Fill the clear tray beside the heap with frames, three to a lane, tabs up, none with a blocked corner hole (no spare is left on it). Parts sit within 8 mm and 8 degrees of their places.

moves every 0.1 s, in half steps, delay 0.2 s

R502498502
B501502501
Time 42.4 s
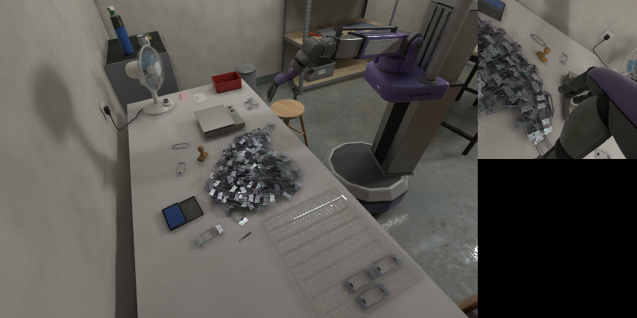C543 R539640496500600500400500500093t515490622i521603619m504605623r487605619l472601598e588594512

B502509503
B504519506
B506529509
B508537511
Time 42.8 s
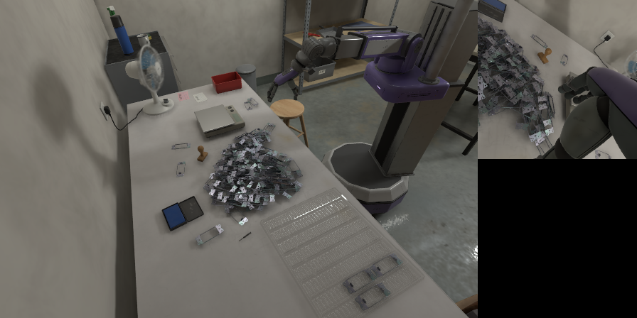C543 R539640492500600500400500499093t515490622i521603619m504605623r487605619l472601598e588594508

B510546514
B512553516
B513560519
B514564520
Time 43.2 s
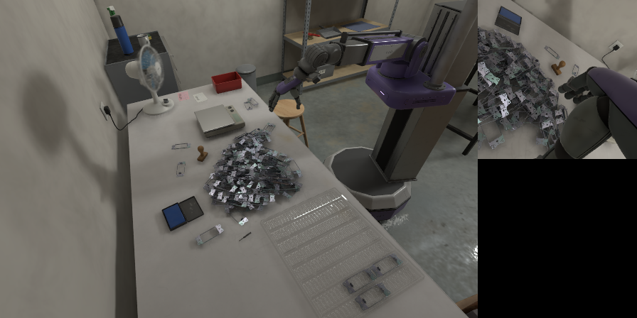C543 R538640467500600500400500495093t515490622i521603619m504605623r487605619l472601598e587594485

B514569522
B515571522
B515572522
B515572522
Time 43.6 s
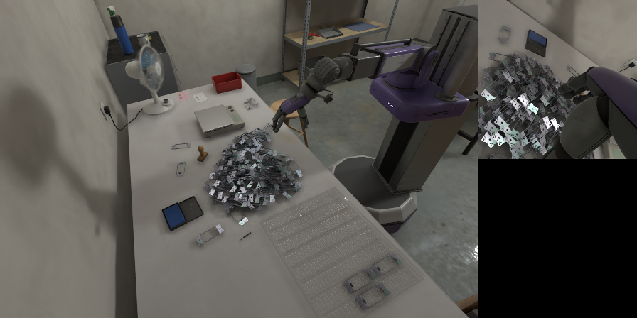C543 R540640430500600500401500489093t515490622i521603619m504605623r487605619l472601598e587594451

B514570522
B514568521
B514564520
B513558518
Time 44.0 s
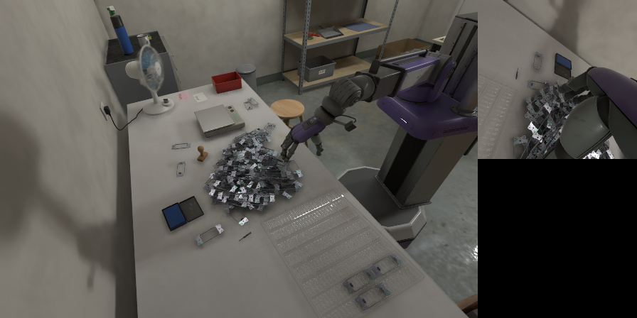C543 R543640395500600500401500484093t515490622i521603619m504605623r487605619l472601598e588594423

B511551516
B509544514
B508535511
B506526508
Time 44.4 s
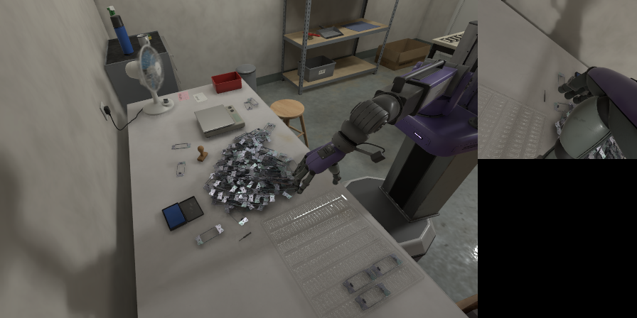C543 R548640361500600500402500478093t515490622i521603619m504605623r487605619l472601598e592594388

B504517505
hold
hold
hold
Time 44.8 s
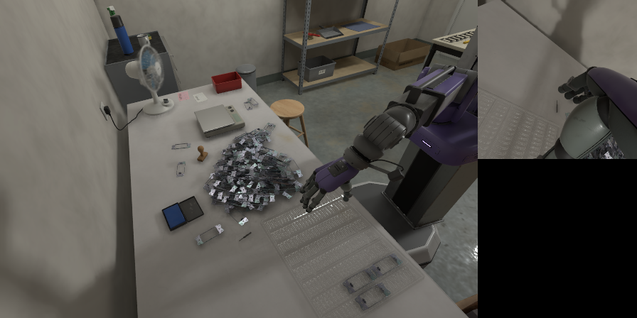C543 R549640351500600500403500477093t515490622i521603619m504605623r487605619l472601598e594594379

R502504500 B500501500
R502518498e501520496
R502534500e500536498
R500546502e500548500
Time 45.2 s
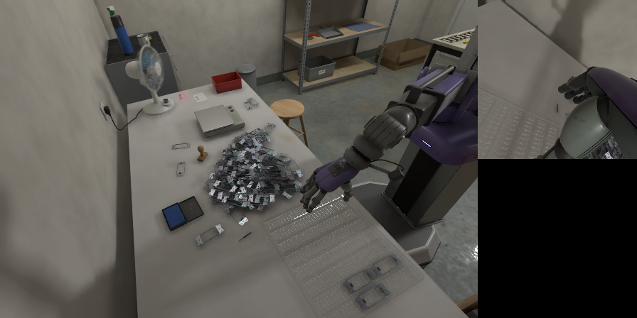C543 R549641351500600500403500477093t515490622i521603619m504605623r487605619l472601598e594595378

R499548504e500550500
R500544502e500546498
R502526502e500530500
hold
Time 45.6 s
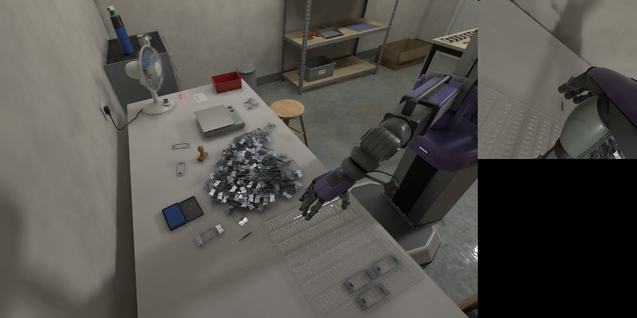C543 R549651351500600500403500477093t515490622i521603619m504605623r487605619l472601598e594605378

hold
hold
hold
hold
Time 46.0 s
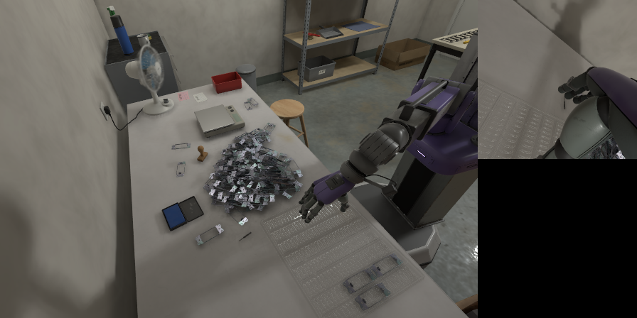C543 R549652351500600500403500477093t515490622i521603619m504605623r487605619l472601598e594606378

hold
Ri499500500m500494501r500499500
Ri497500500m500474499r500482503l500494503
Ri495500500m501447484r501452496l501474507
Rm502442468r502438475l507445495
Ri497500500m502460467r503448462l509441475
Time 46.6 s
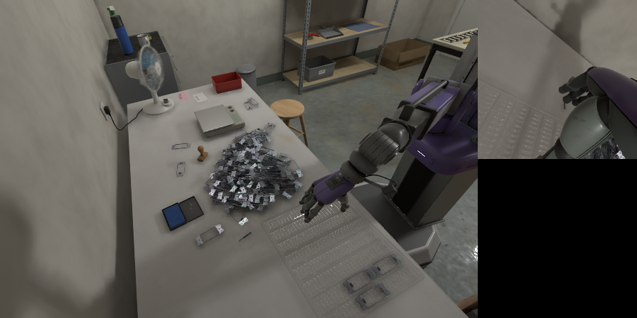C543 R549652351500600500403500477085t515490622i518603619m504577621r488585622l472593602e594607378

Rr503472463l508460467
Rm501495490r501491483l503485477
Rr501498495l503496489
R504500503t500502500i500499501m500499498r500499496l502498495
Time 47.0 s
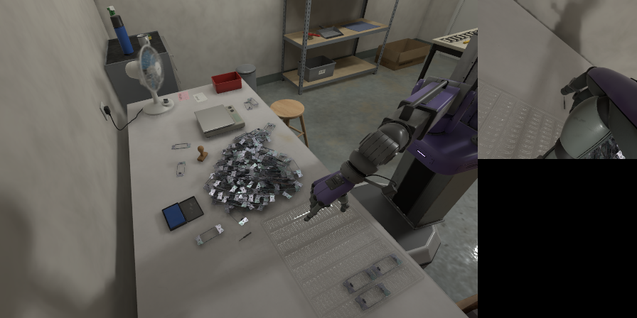C543 R549652351500600500403500477065t515490622i515603619m506537589r491532582l480534575e594607378

R511510504503494495500t500505500i500496501
R525522507509486486500t500508500i500493502
R547544512516472475500t500510500i500491503
R567562514520460463500t500511500
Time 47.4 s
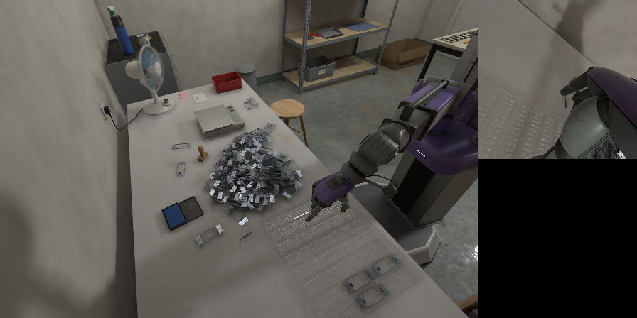C543 R552654351504600503404504473058t515495622i516599620m506536587r491531579l482532570e594607378

R578572516521452457500t500511500i500494502
R578568516519452457500t500511500i500493501
R562554515513460466500t500509500i500491501
R545536511509472475500t500507500i499490501
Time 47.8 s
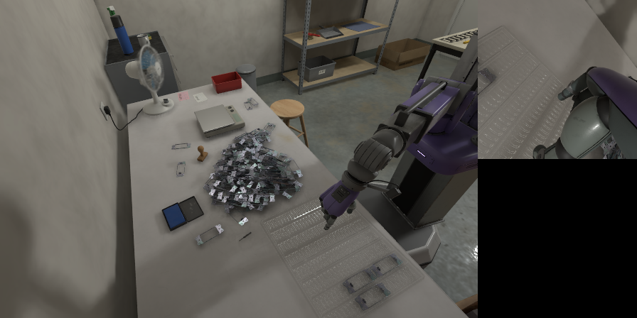C543 R566667354525595520419531450040t515508622i516590622m506536587r491531579l482532570e592614378

R523518507505484487500t500505500i499491501
Rt500504500i500492500
Rt500504500i500493500
Rt500505500i500493500
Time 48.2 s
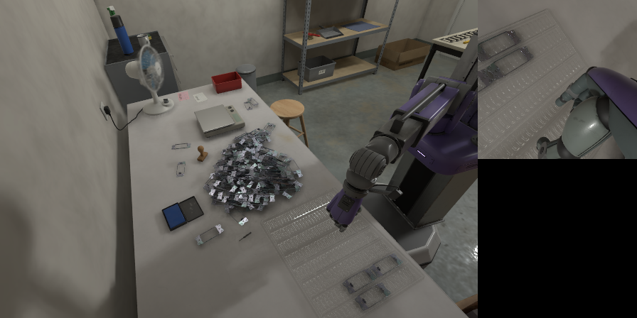C543 R572672356532591528431542441027t515516622i515579623m506536587r491531579l482532570e591617378

Rt500506500i500497500
Rt500500499i500495499r500500499
Rt501512497i502482497m500499497r500499496l501500498
R501498504t500501500i500499500m500500501r500500499l500501501
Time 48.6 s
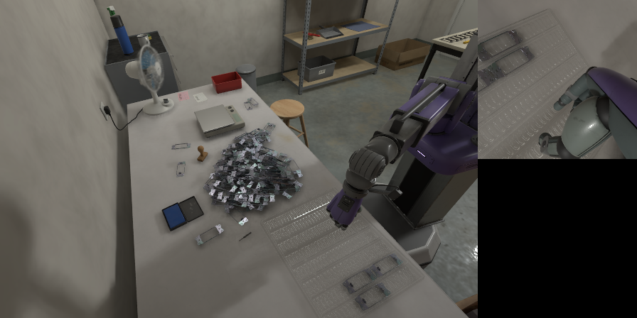C543 R572672356532591528431542442018t515521622i515572623m506536587r491531579l482532570e591617378

Rt500502500i500503500m500500501
R501496504t499497501i499509501
Rl500500501
hold
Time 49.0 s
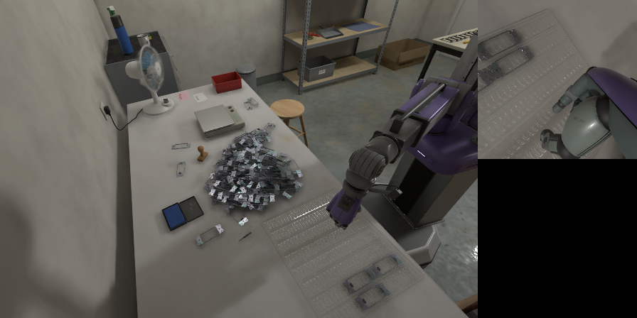C543 R572672356532591528431542442014t515524621i516570622m506536587r491532579l482533570e591617378

hold
R487504514497494495500t500495500i500505500
R470510526492486488500t500494500i500506500
R445518546486476479500
R433522555481470475500
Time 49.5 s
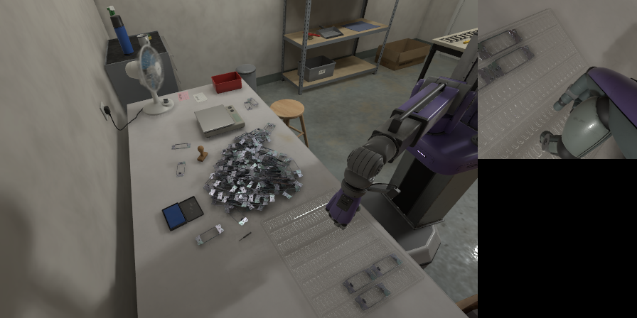C543 R569673358534590527435543438021t515520622i515575623m506536587r491532579l482532570e587618381

R436522554480472477500
R453514541483480484500
R477506524489490492500
R494502511496496497500
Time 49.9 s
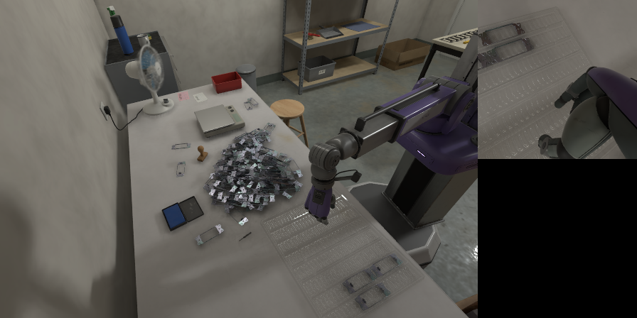C543 R559676366542588524452543424024t515518622i515577623m506536587r491532579l482532570e572622390

R501498504
hold
hold
R489496514502512500500
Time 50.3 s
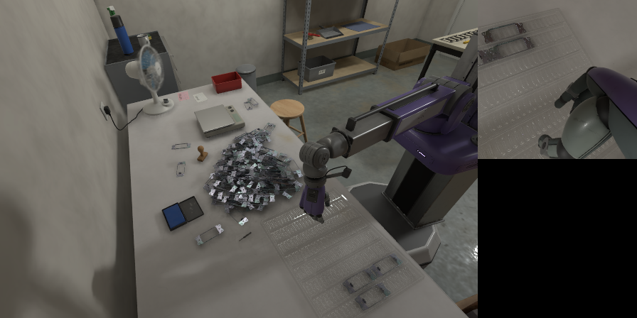C543 R557677368543587522455542421024t515518622i515577623m506536587r491532579l482532570e567623394

R475492532506528499500
R453488558513550497500
R437484577518568494500
R426482591520580494500
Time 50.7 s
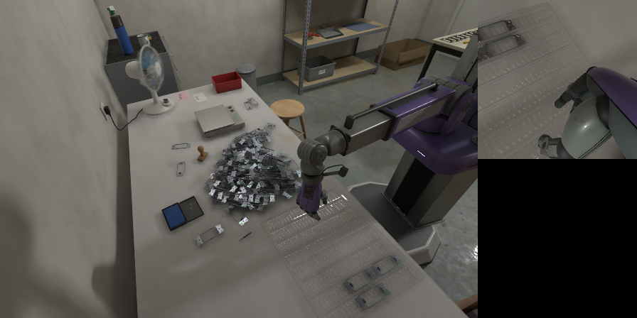C543 R553676373547586518443546432024t515518622i515577623m506536587r491532579l482532570e565622398

R422480598519586496500
R425480605519588498500
R426478609518590500500
R427478611518590502500
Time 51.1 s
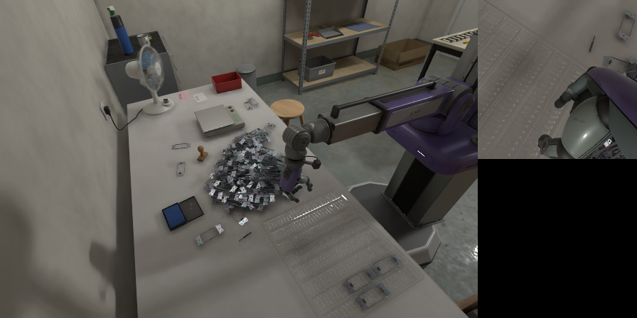C543 R539673390556583500419554477024t515518622i515577623m506536587r491532579l482532570e556618410

R431478616518590504500
R434480621517590506500
R439480626517590508500
R443478627514588509500
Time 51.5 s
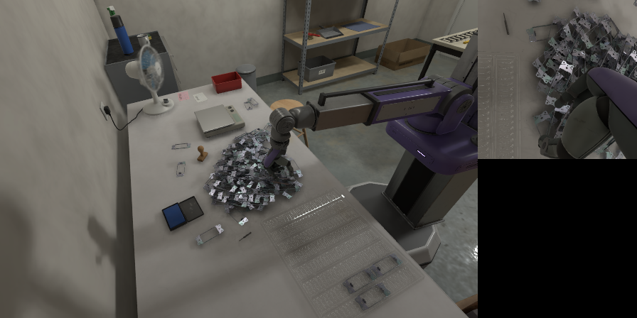C543 R525669411548585477421553532024t515518622i515577623m506536587r491532579l482532570e549614424

R450480622514582511500
R463484597512564509500
R475490568509546506500
R488494536505524503500
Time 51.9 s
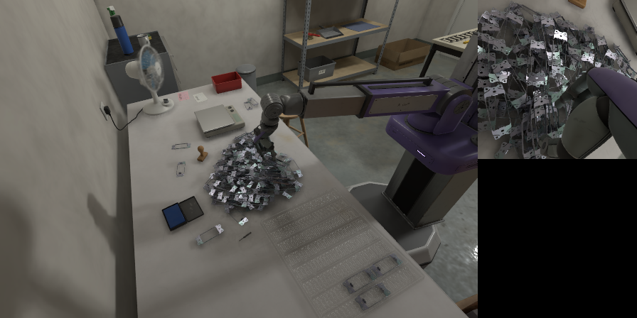C543 R515666433527589464447545572024t515518622i515577623m506536587r491532579l482532570e544612437

R496496518504510503500
hold
hold
hold
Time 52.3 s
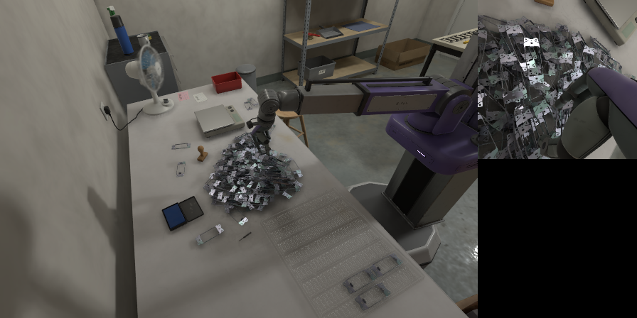C543 R513665438521591464455542579024t515518622i515577623m506536587r491532579l482532570e543611440

hold
R516502512497502505500
R535508526491506512500
R562516544487512522500
R579520553484514527500
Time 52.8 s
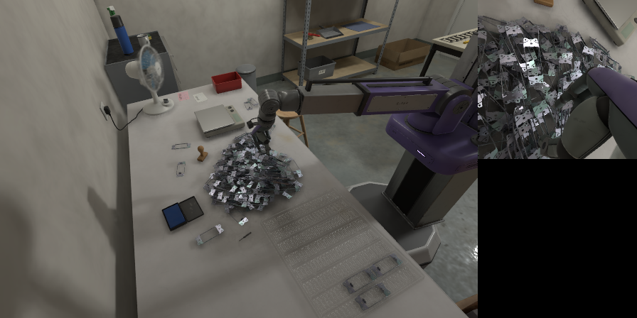C543 R514666439519591463454542579024t515518622i515577623m506536587r491532579l482532570e547612442

R575518551485514523500
R558514537488510518500
R530506521
R512502509499502504500
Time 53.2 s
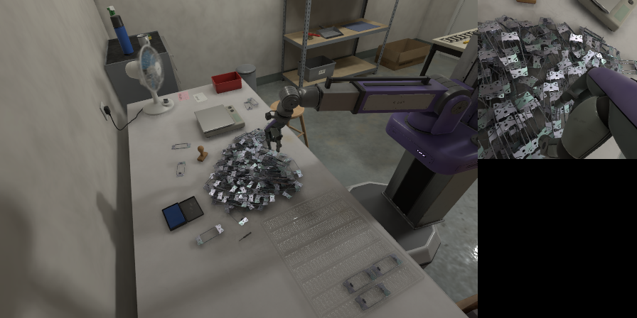C543 R527669447501588453455543578024t515518622i515577623m506536587r491532579l482532570e569617453

hold
hold
hold
R487490514504502489500
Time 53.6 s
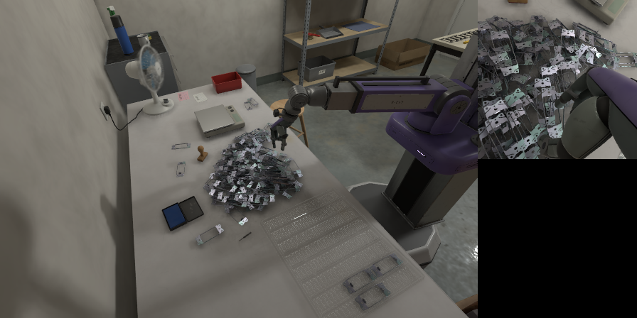C543 R529670449498588452455542578024t515518622i515577623m506536587r491532579l482532570e571618454

R471482529509506475500
R448470550518512455500
R438464561522516443500
R444464554520514445500
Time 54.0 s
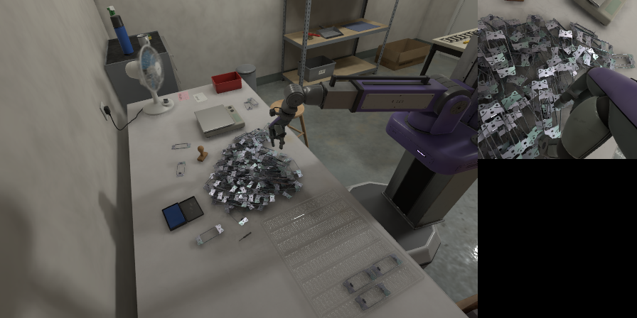C543 R526668452506589455461543581024t515518622i515577623m506536587r491532579l482532570e558614455

R461472539515512458500
R483484521509506477500
hold
R502498502500500498500
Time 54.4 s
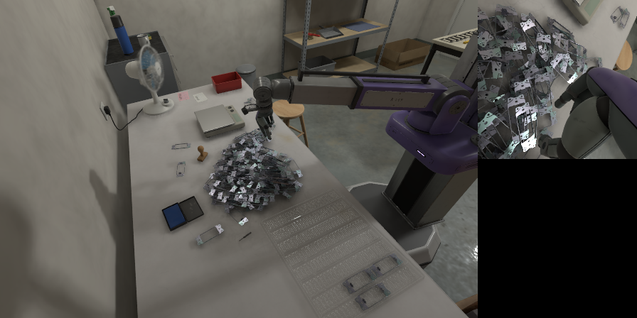C543 R517662462531588464483543589024t515518622i515577623m506536587r491532579l482532570e534609457

R502498500
hold
R506500511499502504500
R510504529498504510500
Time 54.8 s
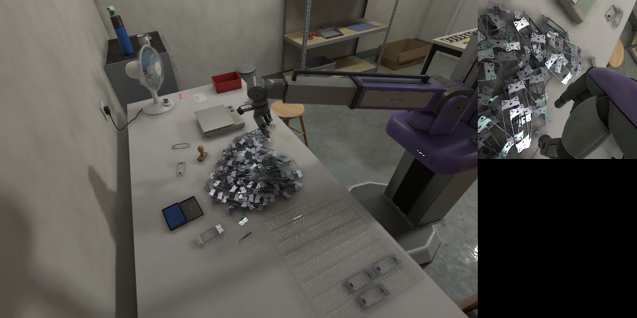C543 R517662462533587464484542589024t515518622i515577623m506536587r491532579l482532570e534609457

R523508558496508518500
R535512585494512527500
R540512592495514532500
R535510577497512526500
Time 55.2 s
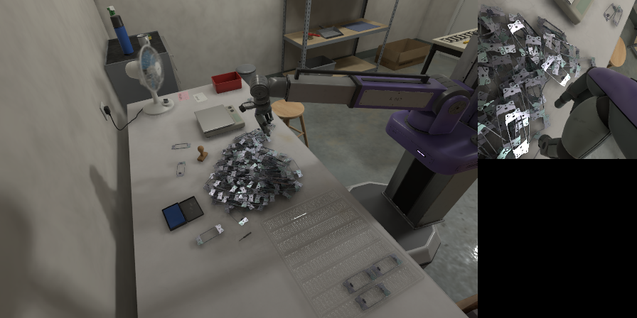C543 R519663469525589462484542589024t515518622i515577623m506536587r491532579l482532570e542610466

R523506546499508516500
R512504523498504508500
hold
hold
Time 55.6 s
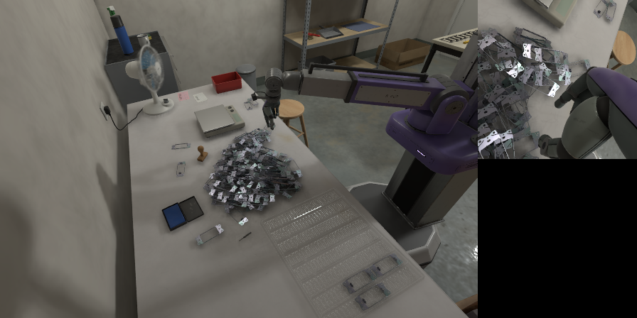C543 R525665482508591458484542589024t515518622i515577623m506536587r491532579l482532570e554612476

hold
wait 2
R502498498
hold
hold
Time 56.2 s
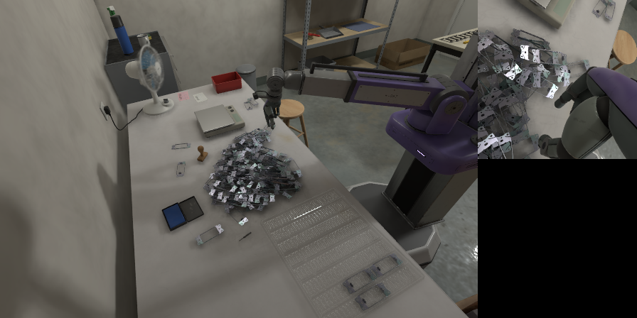C543 R525666482508591458484542589024t515518622i515577623m506536587r491532579l482532570e554612476

hold
R496500499500490502500
R492500498502476502500
R484500497501456504500
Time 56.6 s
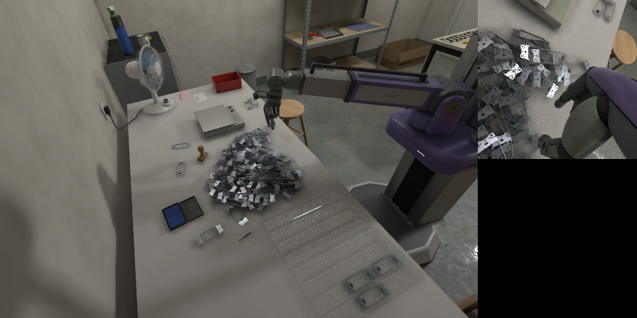C543 R525666482508591458482542589024t515518622i515577623m506536587r491532579l482532570e554612476

R478500495501438504500
R475502495503424507500
R477504495505420507500
R480502498507418508500
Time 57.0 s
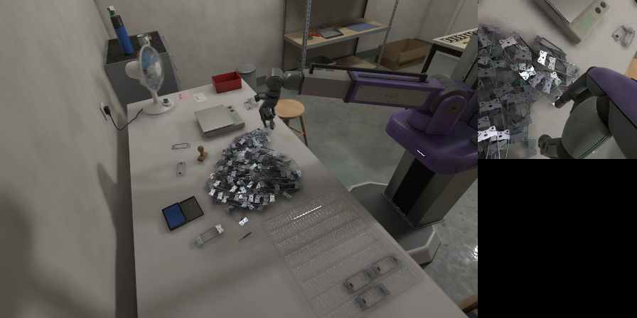C543 R521666481520591465450541576024t515518622i515577623m506536587r491532579l482532570e553612477

R482502500509418506500
R483502505511418504500
R485504505513420505500
R486504507513418505500
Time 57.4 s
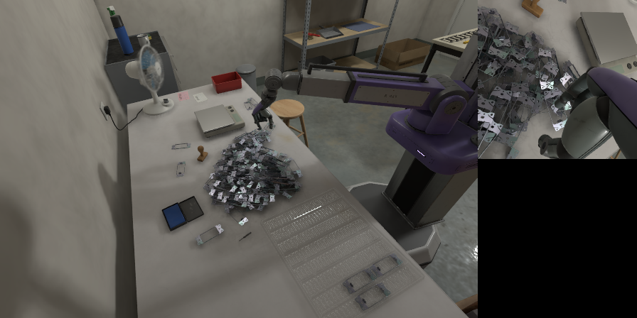C543 R517667482531594485416535541024t515518622i515577623m506536587r491532579l482532570e552613478

R490504508516418503500
R490502510518418504500
R490502510518420504500
R491504512518420502500
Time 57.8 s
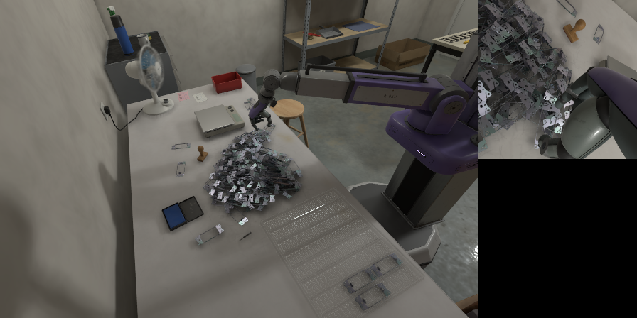C543 R515668484530595512405531495024t515518622i515577623m506536587r491532579l482532570e550614480

R493504513520418502500
R494504511520420502500
R494502509518420502500
R494504509518420500500
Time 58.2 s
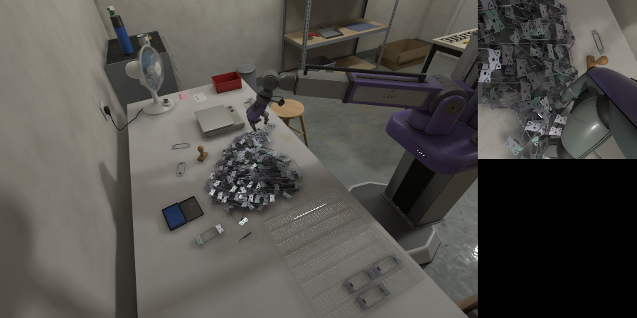C543 R512669487516592537420533451024t515518622i515577623m506536587r491532579l482532570e549615482

R496504509518418500500
R496504507518418500500
R497504505516418499500
R500504502514418501500
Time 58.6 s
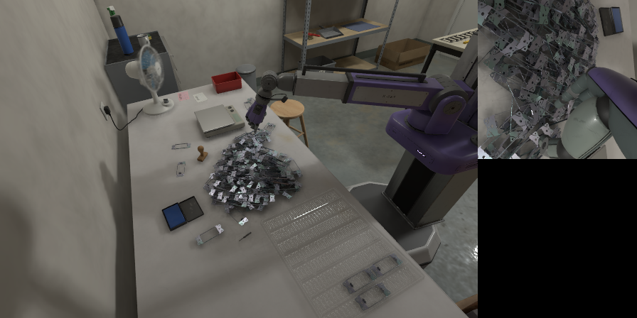C543 R510670489495587549450540423024t515518622i515577623m506536587r491532579l482532570e548616483

R500504500512418501500
R503504496510418500500
R504504493508418500500
R506504491506420499500
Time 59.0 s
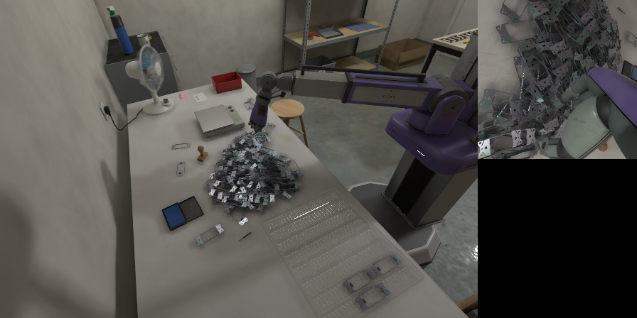C543 R509671489465582545502549413024t515518622i515577623m506536587r491532579l482532570e547617486

R506502489504426501500
R506502491502442500500
R506500493502460500500
hold
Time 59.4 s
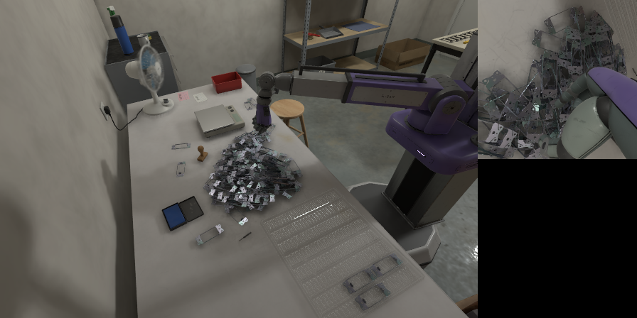C543 R509671486447581526542552425024t515518622i515577623m506536587r491532579l482532570e546618487

R502498498500492500500
hold
hold
R510506512491500506500
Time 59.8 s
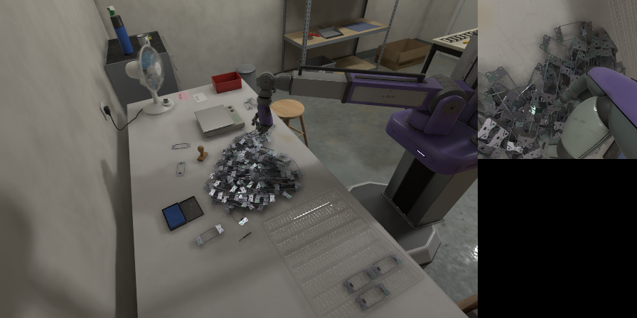C543 R509671486445580521549552430024t515518622i515577623m506536587r491532579l482532570e546618487

R523520525478500516500
R546546544460502526500
R562570554450504534500
R568586555450506532500
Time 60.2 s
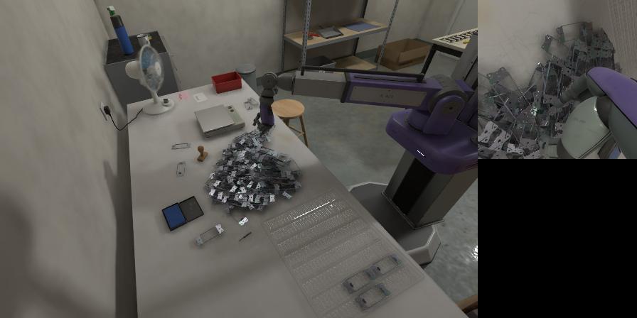C543 R513675489438577511544547423024t515518622i515577623m506536587r491532579l482532570e554623496

R558590545460508526500
R533578529474508515500
R508562518488504508500
R494540509
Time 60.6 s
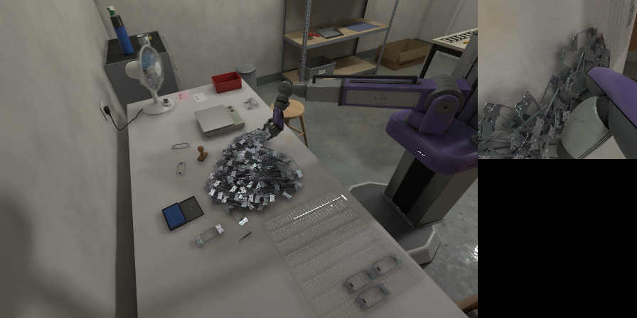C543 R523692497425566495533530411024t515518622i515577623m506536587r491532579l482532570e572645513

R493524505500500500500
R496510501
hold
hold
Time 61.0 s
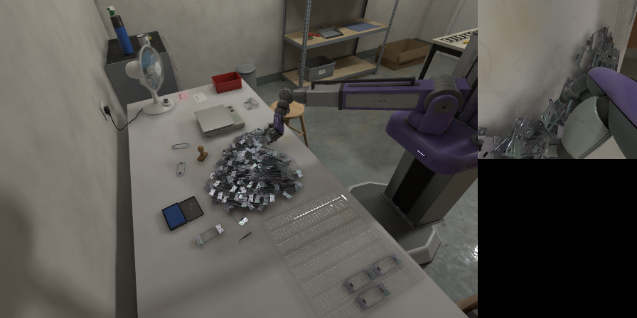C543 R522697499424565494532529410024t515518622i515577623m506536587r491532579l482532570e571650514

hold
Rt500504500i499496500
Rt500507500i499493500
Rt500510500i500490500
Rt500503500i500498500m500500499r500500499l501500500
Rt501506498i501494499m500499497r500499496l501500498
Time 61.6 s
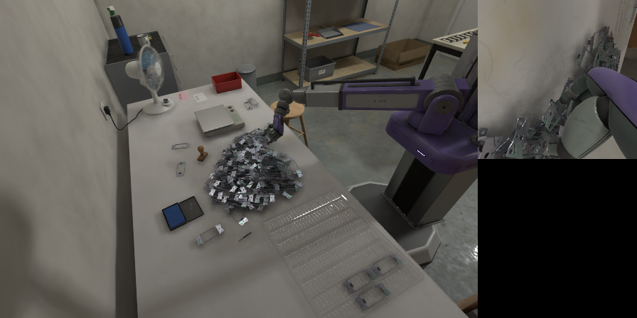C543 R522698498424565494532530410018t515522622i515573623m506536587r491532579l482532570e571650514

Rt501510497i502490498m500498496l502499496
Rm500498496r500499496
Rt501512497i501488498m500498496r500499496l502499496
Ri501489499m500498496r500499496l501499496
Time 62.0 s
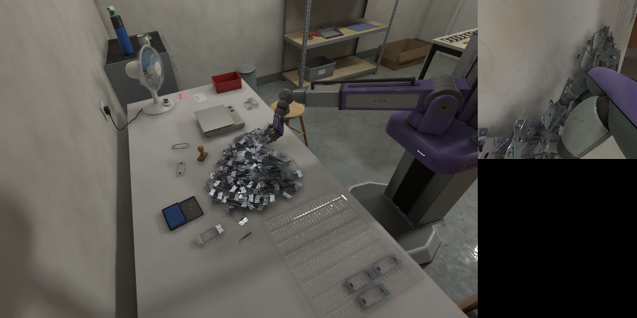C543 R522698498424565494532530410015t515523622i515572623m506535584r491531576l482532567e571650514

Rm500499496r500499496l501499496
Rm500499496r500499496l501500496
Rt501513497i501485498m500499496r500499496l501500497
R504490499t502519495i503479496m500499496r500499496l501500497
